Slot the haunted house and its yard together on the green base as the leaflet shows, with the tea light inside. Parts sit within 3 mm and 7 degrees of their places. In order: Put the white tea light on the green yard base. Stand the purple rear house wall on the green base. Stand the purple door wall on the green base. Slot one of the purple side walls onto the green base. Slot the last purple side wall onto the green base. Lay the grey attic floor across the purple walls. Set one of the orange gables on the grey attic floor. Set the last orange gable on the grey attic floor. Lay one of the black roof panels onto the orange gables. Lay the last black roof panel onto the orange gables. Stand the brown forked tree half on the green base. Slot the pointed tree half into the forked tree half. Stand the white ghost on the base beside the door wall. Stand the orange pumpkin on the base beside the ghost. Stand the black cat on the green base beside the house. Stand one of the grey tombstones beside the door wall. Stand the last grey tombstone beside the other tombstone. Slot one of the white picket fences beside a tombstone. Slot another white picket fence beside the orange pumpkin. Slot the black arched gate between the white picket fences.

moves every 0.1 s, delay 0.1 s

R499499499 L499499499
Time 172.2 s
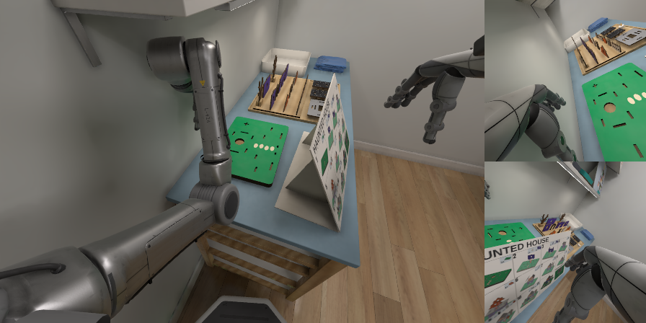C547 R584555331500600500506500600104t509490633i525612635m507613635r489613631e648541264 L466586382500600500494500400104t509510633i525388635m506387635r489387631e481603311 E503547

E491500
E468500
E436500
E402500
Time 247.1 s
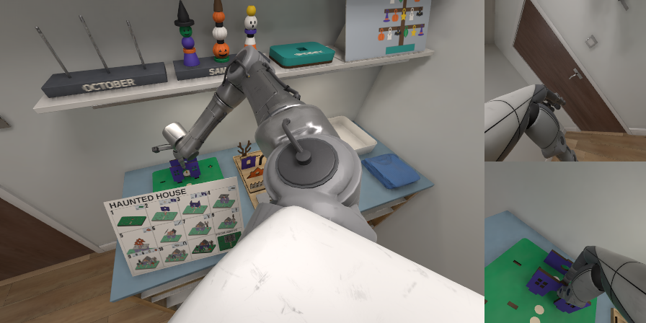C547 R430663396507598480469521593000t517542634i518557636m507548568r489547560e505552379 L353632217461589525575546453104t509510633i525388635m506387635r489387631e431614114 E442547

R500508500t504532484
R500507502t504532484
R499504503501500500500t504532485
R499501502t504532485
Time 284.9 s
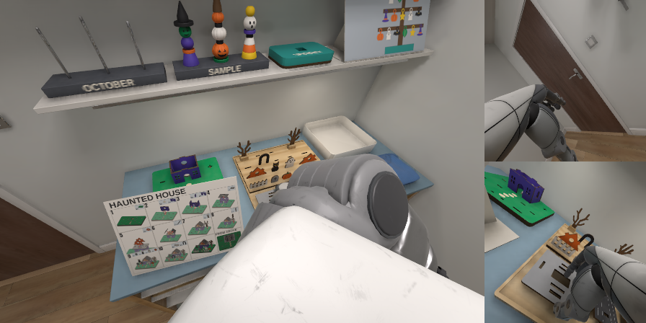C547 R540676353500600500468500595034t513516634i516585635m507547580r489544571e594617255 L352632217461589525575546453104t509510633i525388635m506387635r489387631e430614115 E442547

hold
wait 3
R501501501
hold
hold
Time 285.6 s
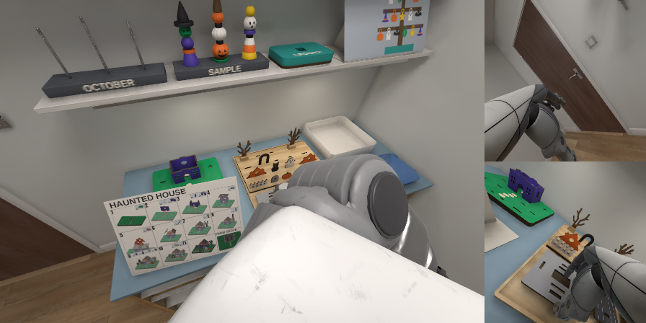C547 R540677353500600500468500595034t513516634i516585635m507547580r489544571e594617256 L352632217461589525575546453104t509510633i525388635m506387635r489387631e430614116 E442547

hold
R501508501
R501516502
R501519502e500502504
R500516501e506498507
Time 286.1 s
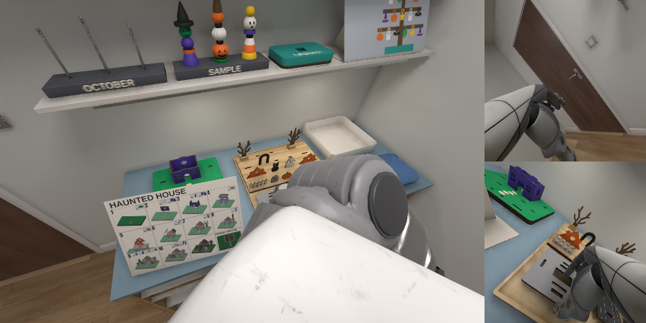C547 R540680353500600500468500595034t513516634i516585635m507547580r489544571e593618256 L352632217461589525575546453104t509510633i525388635m506387635r489387631e430614116 E442547

R500509500e505497505
hold
hold
hold
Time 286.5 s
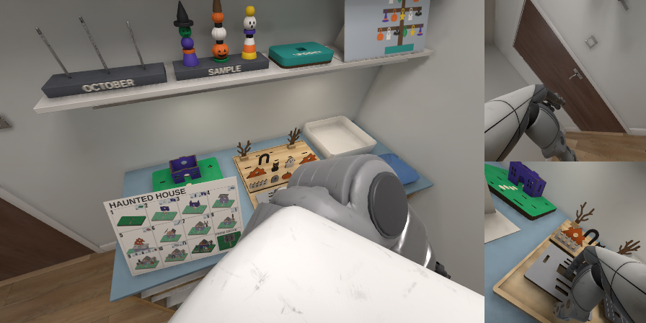C547 R540684353500600500468500595034t513516634i516585635m507547580r489544571e595617258 L352632217461589525575546453104t509510633i525388635m506387635r489387631e430614115 E442547

R501500500t501504500i500497500
R501501501t501505500i500495500
hold
Rt500503500i500496500
Rt500498500i500496500
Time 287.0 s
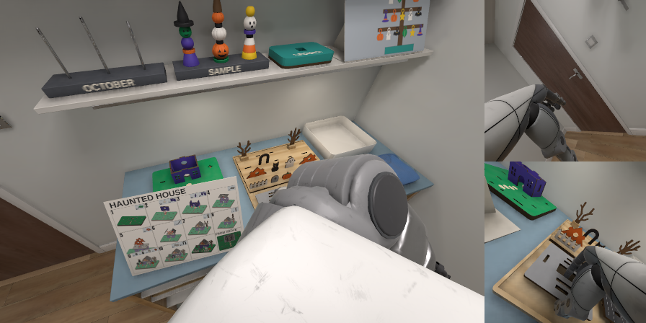C547 R540685354500600500468500595028t514520634i516581635m507547580r489544571e595617258 L352632217461589525575546453104t509510633i525388635m506387635r489387631e430614116 E442547

Ri500496500
Rt500503500
Rt501512498i501490498m500500497r500500497
Rt501520497i502483496
Rt501519496i502482495m500500496r500500497
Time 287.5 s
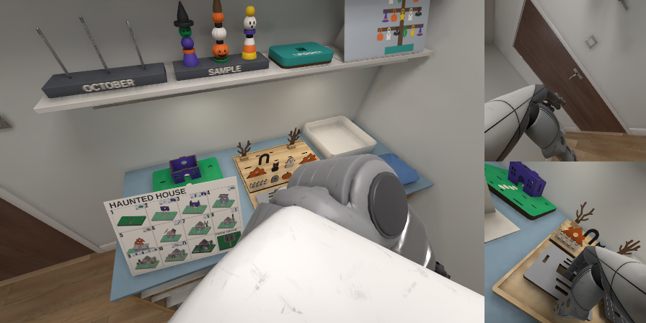C547 R540685354500600500468500595026t514521634i516578635m507547579r489544571e595617258 L352632217461589525575546453104t509510633i525388635m506387635r489387631e430614116 E442547

Rt501520496i502480495m500500497r500500497
Rt501520496m500500497r500500497
Rt501520496m500500497r500500497
R500498500t501520496m500500497r500501497
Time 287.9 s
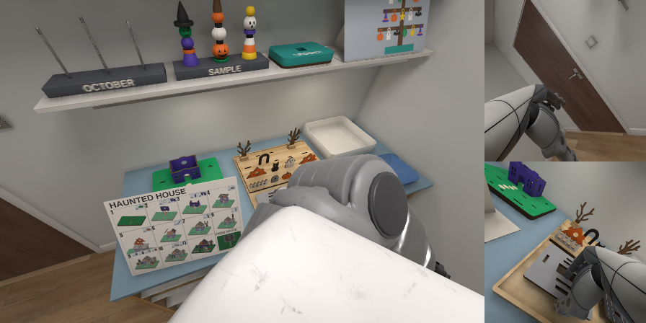C547 R540685354500600500468500595024t514522634i516577635m507547575r489544566e595617258 L352632217461589525575546453104t509510633i525388635m506387635r489387631e430614115 E442547

R500490500t501520496m500500497r500501497
R499481502t501520496m500500497r500501497
R494472509t501520496m500500497r500501497
R487468516t501520496m500501497
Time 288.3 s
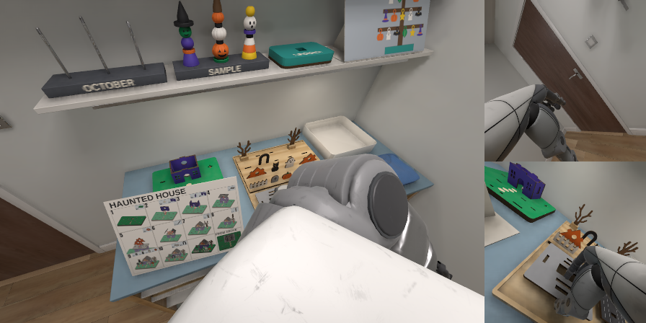C547 R540680354500600500468500595024t514522634i516577635m507548571r489545563e596616259 L352632217461589525575546453104t509510633i525388635m506387635r489387631e430614116 E442547

R479468525t501520496r500501499
R474472532t501520496
R471476535t501520496
R470477536t501520496
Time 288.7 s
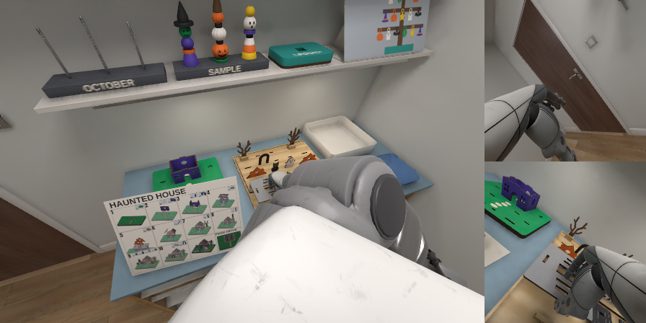C547 R531668364500600500468500595025t514522634i516577635m507548568r489546561e597619273 L352632217461589525575547453104t509510633i525388635m506387635r489387631e430614116 E442547

R470478536t501520496
R470479535t501520496
R470479536t501520496
R470479536t500520496
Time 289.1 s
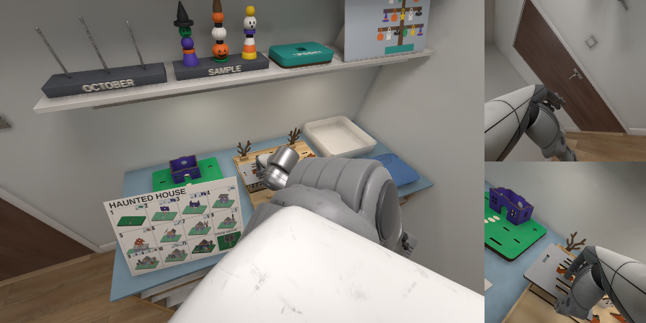C547 R518659379500600500468500595025t514522634i516577635m507548568r489546561e590624296 L352632217461589525575546453104t509510633i525388635m506387635r489387631e430614115 E442547

R471480535t500520496e478500550
R472480534t500520495
R476482530501499500500t500520495
R481485523t500520495
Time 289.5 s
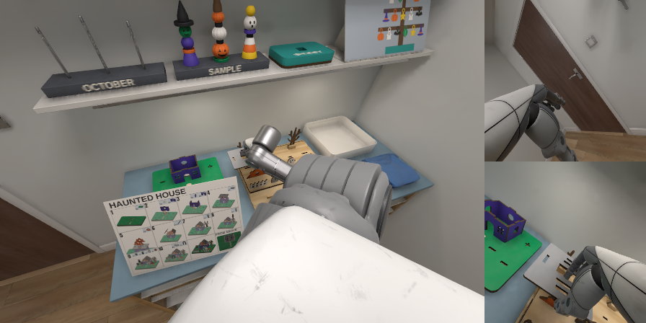C547 R506650394500600500468501595025t514522634i516577635m507548568r489546561e580625317 L352632217461589525575546453104t509510633i525388635m506387635r489387631e430614115 E442547

R489491512t500520496
Rt500520496
Rt500520496
Rt500520496
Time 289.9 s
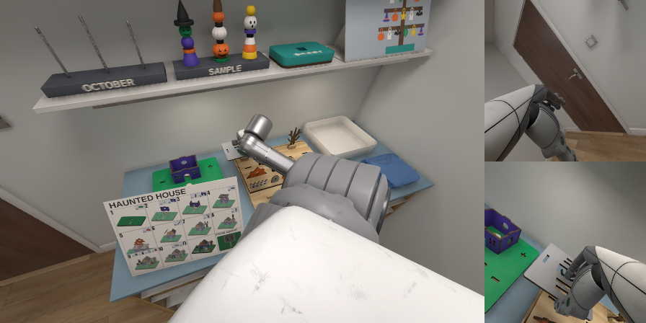C547 R500647401501600500467500594025t514522634i516577635m507548568r489546561e575624325 L352632217461589525575546453104t509510633i525388635m506387635r489387631e431614115 E442547

R501499499t500520495
Rt500520495
Rt500520495
R501499498t499520496
Rt499520496
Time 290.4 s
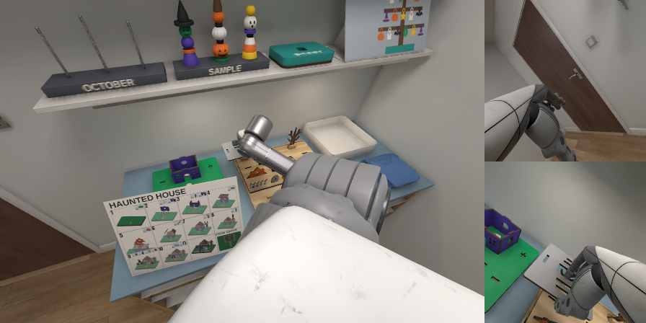C547 R500647401500600500467500594025t514522634i516577635m507548568r489546561e575624325 L352632217461589525575546453104t509510633i525388635m506387635r489387631e431614115 E442547

Rt499520496
Rt499520495
Rt499520495
Rt499520495e509490507
R500498500t499520496e523471518
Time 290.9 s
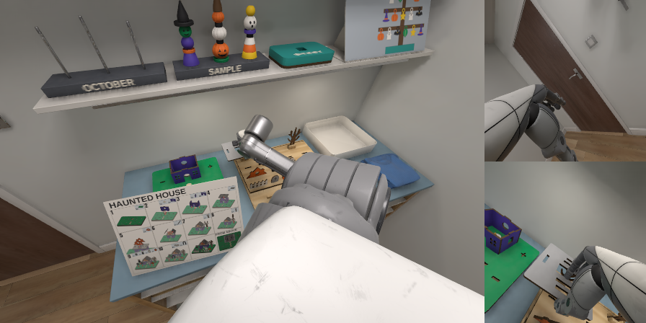C547 R500647400500600500467500594025t514522634i516577635m507548568r489546561e575624325 L352632217461589525575546453104t509510633i525388635m506387635r489387631e431614115 E442547

Rt499520496e531455526
Rt499520496e530448528
Rt499520495e525446528
Rt499520495e520443528
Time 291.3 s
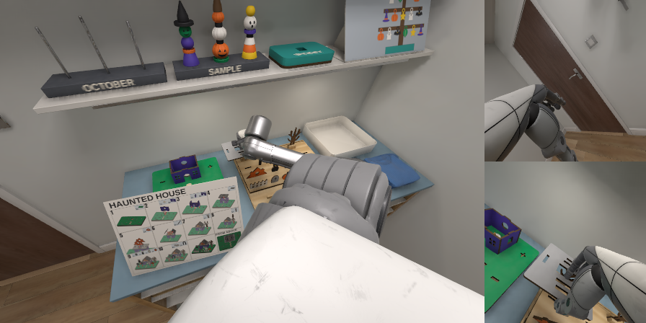C547 R500647401501600501467500594025t514522634i516577635m507548568r489546561e586608334 L352632217461589525575546453104t509510633i525388635m506387635r489387631e431614115 E442547

Rt499520495e514441528
R501499498t498520495e507441527
Rt498520496e501441526
Rt498520496e495442525
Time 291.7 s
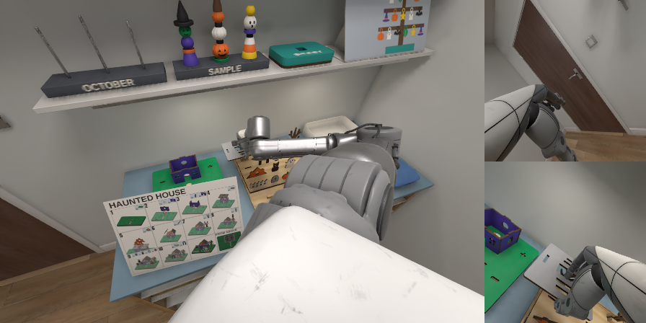C547 R500647400501600501467500594025t514522634i516577635m507548568r489546561e592583346 L352632217461589525575546453104t509510633i525388635m506387635r489387631e431614115 E442547

Rt498520495e489445524
Rt498520495e484449522
Rt498520495e481450520
Rt498520495e480454517
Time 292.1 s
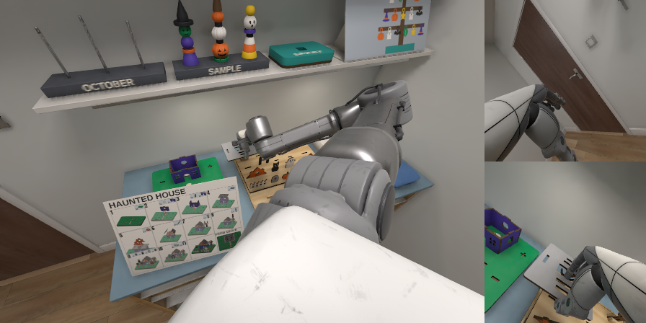C547 R500647400501600501467499594025t514522634i516577635m507548568r489546561e588560356 L352632217461589524575546453104t509510633i525388635m506387635r489387631e430614115 E442547

Rt498520495e479462514
Rt498520495e478468512
Rt498520496e482475509
Rt498520496e484481507
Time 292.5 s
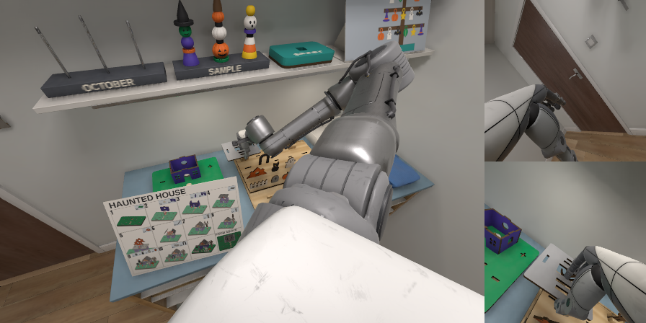C547 R500647400500600501467499594025t514522634i516577635m507548568r489546561e579543363 L352632217461589525575546453104t509510633i525388635m506387635r489387631e431614115 E442547

Rt497520495i503480495e488485505
Rt497520495e490488504
Rt498520495
Rt498520495
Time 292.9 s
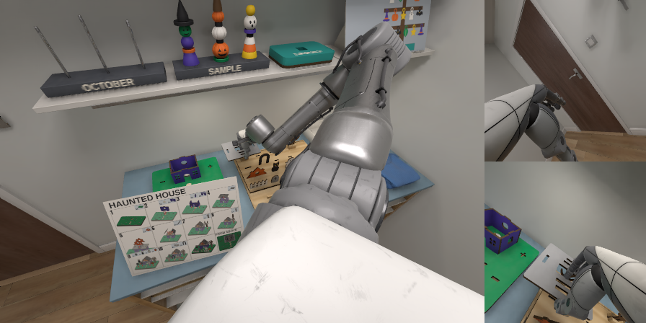C547 R500646400500600501467500594025t514522634i517577635m507548568r489546561e574536365 L352632217461589524575546453104t509510633i525388635m506387635r489387631e431614115 E442547

Rt497520495
Rt497520495
Rt497520495
Rt497520495
R491500498t497520495e495507504
R476501497t497520495e495520507
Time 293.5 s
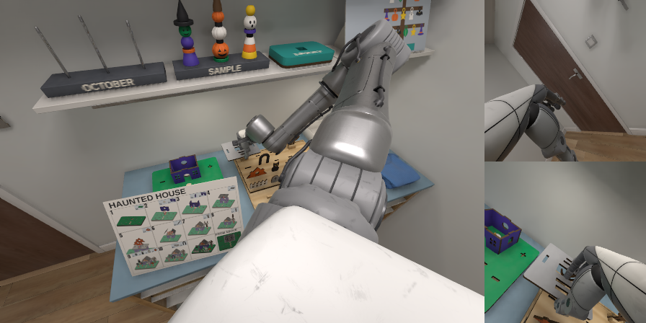C547 R500646400500600500467500594025t514522634i517577635m507548568r489546561e573536365 L352632217461589525575546453104t509510633i525388635m506387635r489387631e431614115 E442547

R461501496500500501500t497520495e491536509
R452503494t497520496e486544512
R445503494t497520496
R444503494500500500500t497520495
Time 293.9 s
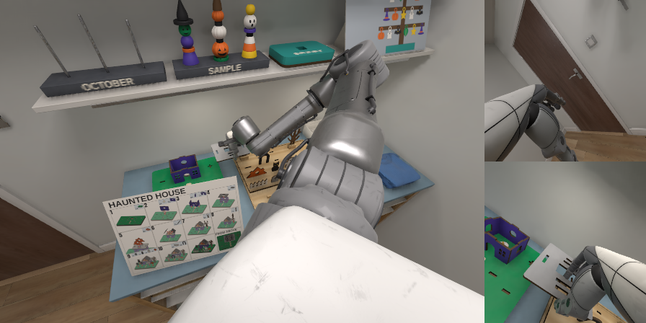C547 R485647399499600500467500594025t514522634i517577635m507548568r489546561e569549369 L352631217461589524575546453104t509510633i525388635m506387635r489387631e430613115 E442547

R445503493t497520495
R445503492t497520495
R446503492t497520495
R445504493501500501500t497520495e453533505
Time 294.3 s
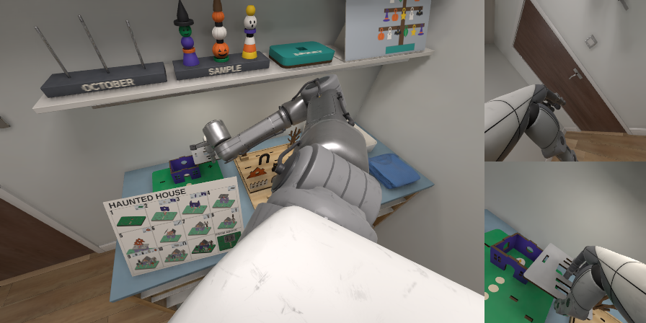C547 R461650397500600499467501594025t514522634i517577635m507548568r489546561e555569373 L352632217461589524575546453104t509510633i525388635m506387635r489387631e431614115 E442547

R447507493t497520495
R449510493t497520495
R460516494t497520496
R475521496t497520496
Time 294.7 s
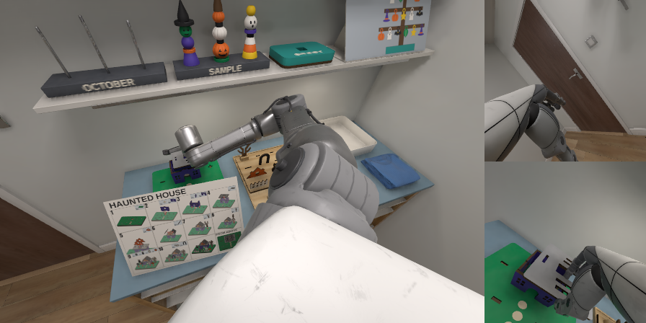C547 R439654394500600499467501594025t514522634i517577635m507548568r489546561e535583374 L353632217461589524575546453104t509510633i525388635m506387635r489387631e431614115 E442547

R490519497t497520495
R499510499t497520495
R502503500t497521495
R502501500t497520495
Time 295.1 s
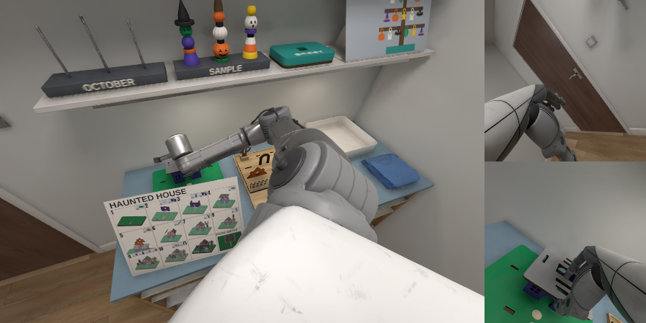C547 R432661393499600499467500594025t514522634i517577635m507548568r489546561e528590372 L353632217461589525575546453104t509510633i525388635m506387635r489387631e432614114 E442547

R501501500t497520495
Rt497520495
Rt497520495
R501499499t497520496
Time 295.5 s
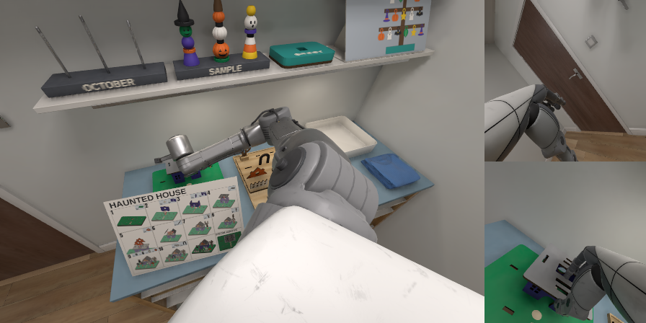C547 R432662393499600500467500594025t514522634i517577635m507548568r489546561e528590372 L353632217461589525575546453104t509510633i525388635m506387635r489387631e431614115 E442547

Rt497520496
Rt497520495
Rt497521495
Rt497521495
Rt497520495
R501500499502500501500t497520495
R501501500505501501500t497520495
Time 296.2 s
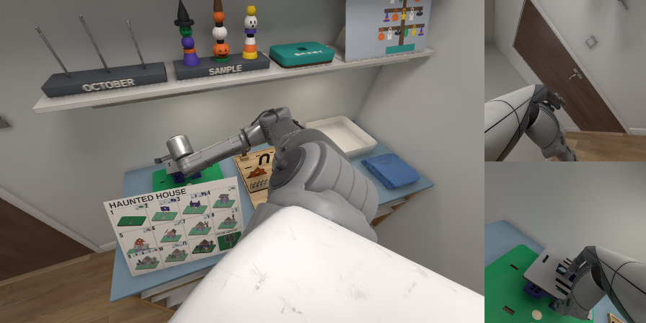C547 R431662393499600500467500594025t514522634i517577635m507548568r489546561e528590372 L353632217461589525575546453104t509510633i525388635m506387635r489387631e431614115 E442547

R501502499505501501500t497520495
R501502499503501501500t497520496i502481496
R501502499t497520496
R501501500501500501500t497520495
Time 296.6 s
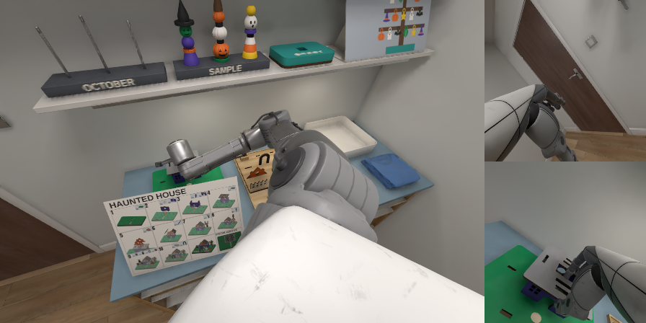C547 R432663393498600505468494595025t514522634i517577635m507548568r489546561e528592371 L353632217461589525575546453104t509510633i525388635m506387635r489387631e431614115 E442547

R501501500t497520495
R501501499500500500500t497520495
R501500499498500499500t497520496i503480495
R500499500497500499500t497520496
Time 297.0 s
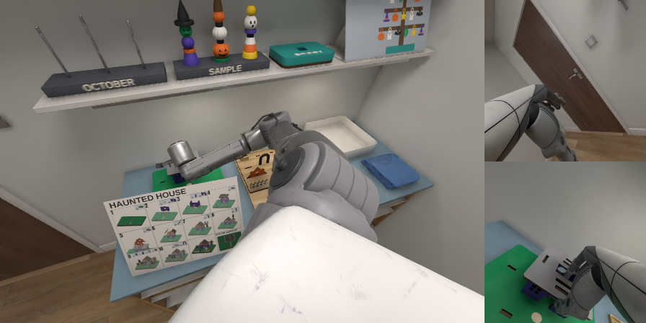C547 R432664393497600505468494595025t514522634i517577636m507548568r489546561e528593371 L353632217461589525575546453104t509510633i525388635m506387635r489387631e431614115 E442547

R500499501497500499500t497520496
R501499500497500499500t497520496
R501499500t497520495i501481495
R501499500499500500500t497520495
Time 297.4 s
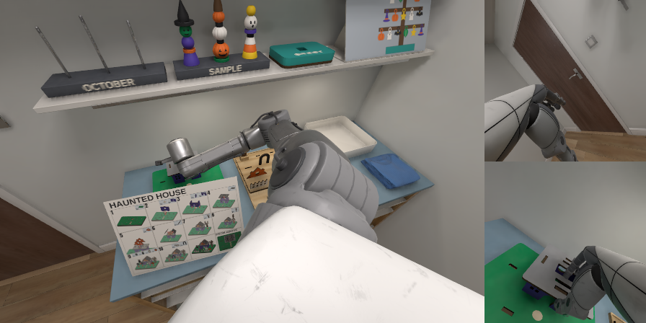C547 R432664394499600501468499595025t514522634i518577636m507548568r489546561e528592371 L353632217461589525575546453104t509510633i525388635m506387635r489387631e431614115 E442547

Rt497520495
Rt497520495
Rt497520495
R500498499500500498500t497520495
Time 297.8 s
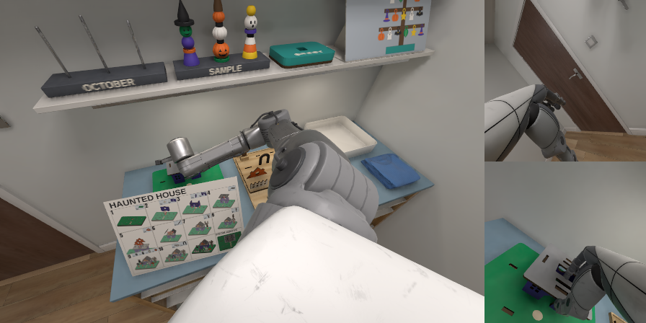C547 R432664394499600500468499595025t514522634i517577636m507548568r489546561e528592371 L353632217461589525575546453104t509510633i525388635m506387635r489387631e431614115 E442547

R500498499501501496500t497520496
R500498499501501496500t497520496e490497502
Rt497520496
Rt497520495
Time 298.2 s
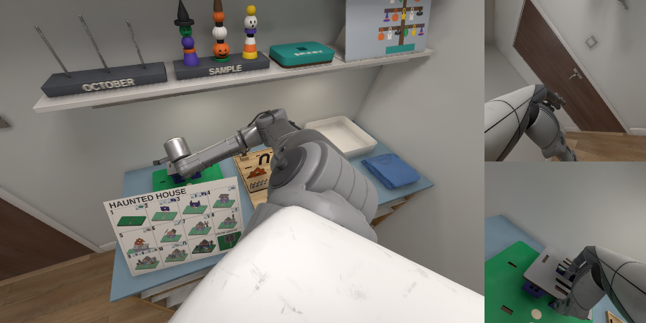C547 R431663394503600501469500595025t514522634i517577636m507548568r489546561e525591372 L353632217461589525575546453104t509510633i525388635m506387635r489387631e431613115 E442547

R502499499500500502500t497520495
R502500500500500503500t497520495
R502500500501500504500t497520495
R501499499500500503500t497520495
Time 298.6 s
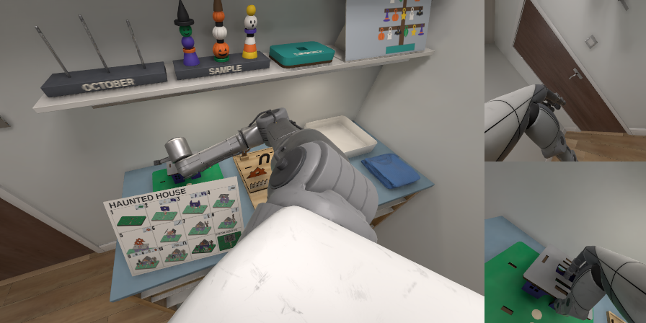C547 R432664394501600501469499595025t514522634i517577636m507548568r489546561e526591372 L353632217461589525575546453104t509510633i525388635m506387635r489387631e431613115 E442547

R501499499499500501500t497520496
R501499500499500500500t497520496
R501499500499500500500t497520496
Rt497520495
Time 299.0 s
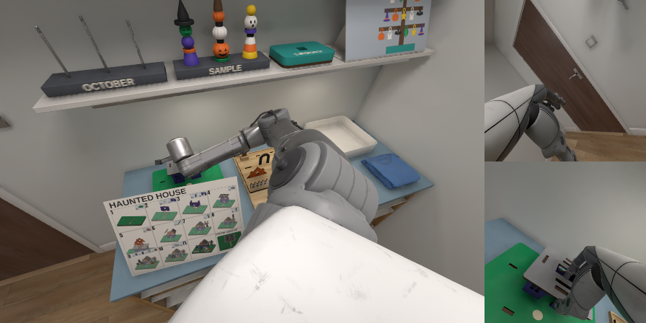C547 R432664394499600500469500595025t514522634i517577636m507548568r489546561e527591372 L353632217461589525575546453104t509510633i525388635m506387635r489387631e431613115 E442547

Rt497520495
Rt497520495
Rt497520495
R501500499501499501500t497520496
R501501499t497520496
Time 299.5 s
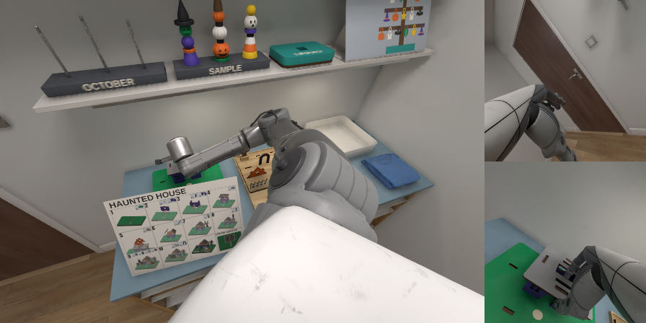C547 R432664394499600500469500595025t514522634i517577636m507548568r489546561e527591372 L353632217461589525575546453104t509510633i525388635m506387635r489387631e431613115 E442547

R501501499t497520496
Rt497520495
Rt497520495
Rt497520495
Rt497520495
Rt497519495
Rt498509498i501491498
Rt500500501i500501500
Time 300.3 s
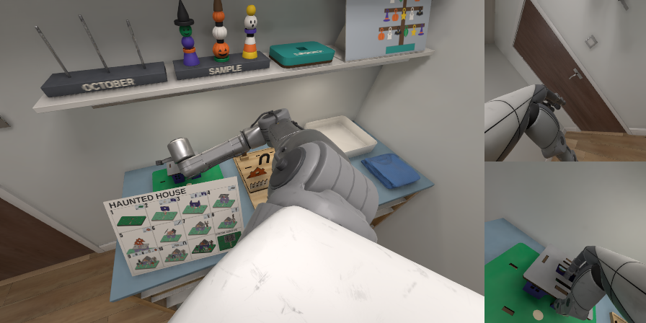C547 R432664394498600500468499595025t514521634i517577635m507548568r489546561e528591372 L353632217461589525575546453104t509510633i525388635m506387635r489387631e431613115 E442547

Rt500499500
Ri500501500
hold
Rt500499500i500501500
R501498500t499496500i500505500m500500501r500500501
R501496500i500506500m500499506r500498505
R501489499t500498500i500504500m500498508r500499506
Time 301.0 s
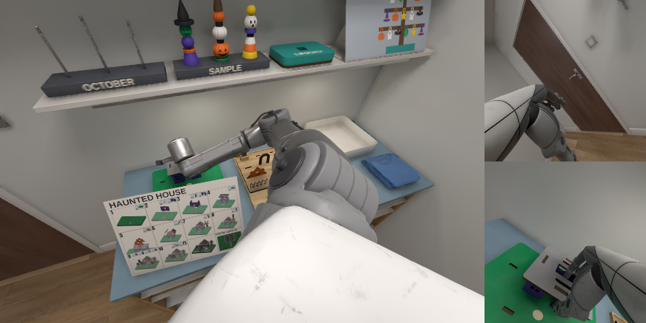C547 R432664394498600500468499595032t513517634i517582636m507548569r489546561e528591372 L353632217461589525575546453104t509510633i525388635m506387635r489387631e431613115 E442547

R501481499t500501500i500501500m500499508r500499506
R506474499m500500506r500499506
R516471501
R529476501m500500502e526476506
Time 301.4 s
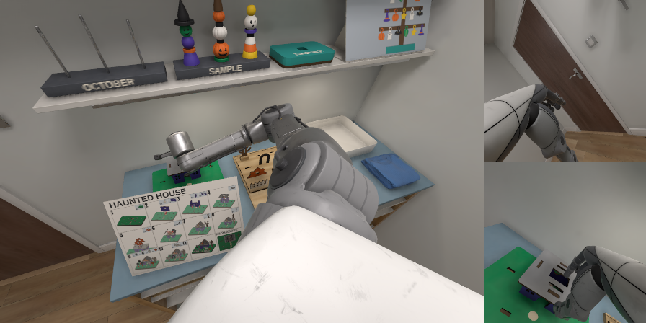C547 R433656394498600501468499595032t513517634i517585636m507547578r489544569e530588373 L353632217461589525575546453104t509510633i525388635m506387635r489387631e431613115 E442547

R542483502m500500501r500500501e536473504
R549491503e541473501
R552497503
R552500503
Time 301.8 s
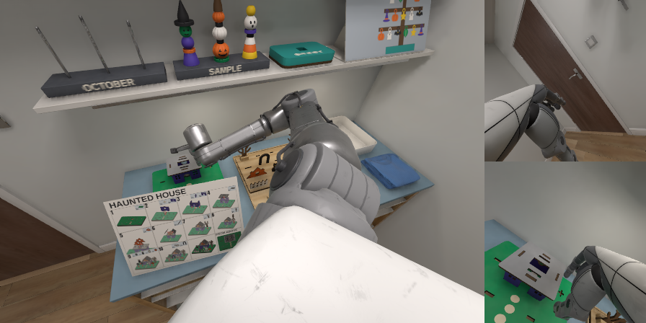C547 R451650395498600501468499595032t513517634i517584636m507547580r489544571e544577375 L353632217461589525575546453104t509510633i525388635m506387635r489387631e431614115 E442547

R551501502500500501500
R551501502
R551501502500500501500
R546501502499500501500
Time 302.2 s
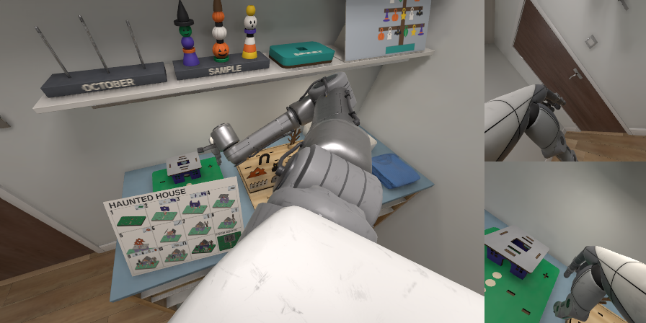C547 R473650396497600501468498595032t513517634i517584636m507547580r489544571e562565371 L352632217461589525575546453104t509510633i525388635m506387635r489387631e431614115 E442547

R539501502499500501500
R525500501
R510500500
R502500499
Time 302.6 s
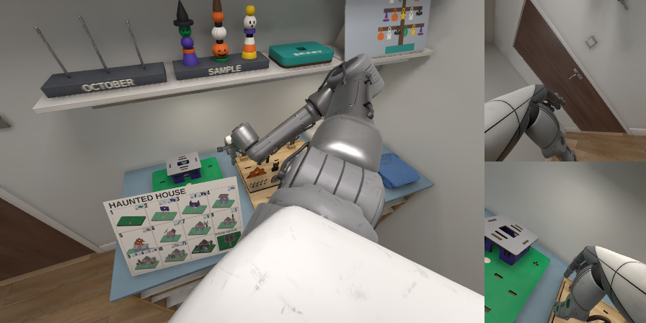C547 R486651397495600500468498595032t513517634i517584636m507547580r489544571e571553368 L352632217461589525575546453104t509510633i525388635m506387635r489387631e430614115 E442547

hold
hold
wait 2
R501498499
hold
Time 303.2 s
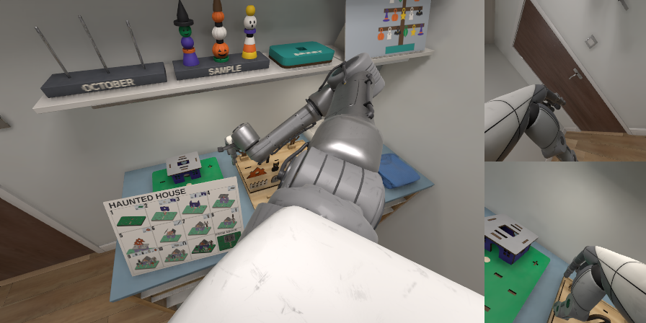C547 R486651397496600500468498595032t513517634i517584636m507547580r489544571e571553368 L352632217461589525575546453104t509510633i525388635m506387635r489387631e431614115 E442547

hold
hold
hold
Re507512496
Re515523491
